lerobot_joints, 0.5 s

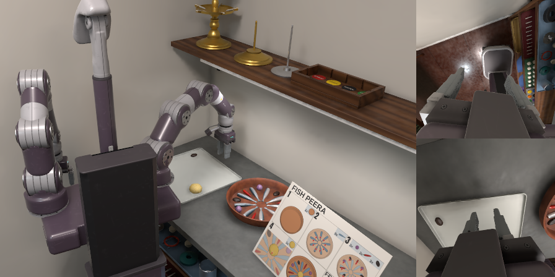R joints 59 49 19 65 0 48 19, 320 -617 90, -1 1 -100, -98 -21 1, 37. L joints -14 1 34 126 0 18 -1, 293 128 136, -1 0 -100, -26 -97 0, 94. Torso joints 735. Base. Camera -1173 246 1118, 78 -40 -48, -45 -89 3
{"right_j1.pos": 58.6, "right_j2.pos": 48.6, "right_j3.pos": 19.2, "right_j4.pos": 64.6, "right_j5.pos": -0.3, "right_j6.pos": 48.1, "right_j7.pos": 19.3, "right_grip.pos": 39, "left_j1.pos": -14.2, "left_j2.pos": 1.3, "left_j3.pos": 34.2, "left_j4.pos": 126.5, "left_j5.pos": 0.5, "left_j6.pos": 18.3, "left_j7.pos": -1.5, "left_grip.pos": 100, "t1.pos": 735.5, "forward.pos": 0.0, "left.pos": 0.0, "turn_left.pos": 0.0}

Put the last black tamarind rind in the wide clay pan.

{"right_j1.pos": 45.4, "right_j2.pos": 57.4, "right_j3.pos": 14.2, "right_j4.pos": 54.6, "right_j5.pos": 0.1, "right_j6.pos": 54.2, "right_j7.pos": 35.1, "right_grip.pos": 39, "left_j1.pos": -14.2, "left_j2.pos": 1.3, "left_j3.pos": 34.2, "left_j4.pos": 126.5, "left_j5.pos": 0.6, "left_j6.pos": 18.3, "left_j7.pos": -1.5, "left_grip.pos": 100, "t1.pos": 735.4, "forward.pos": 0.0, "left.pos": -0.1, "turn_left.pos": 0.0}
